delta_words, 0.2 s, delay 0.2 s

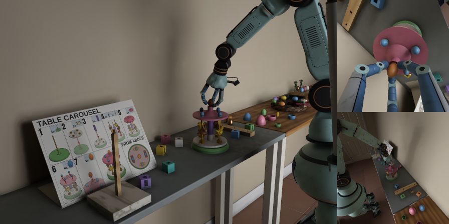R 189 336 1389, -20 95 25, -43 14 -89, 24, tips 0 -20 146, 16 10 145, -19 9 146. Base. Camera 1354, -1 26 97, 100 2 0

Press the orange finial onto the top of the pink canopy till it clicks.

R right 0 open 11t500495500i506503502m497503500
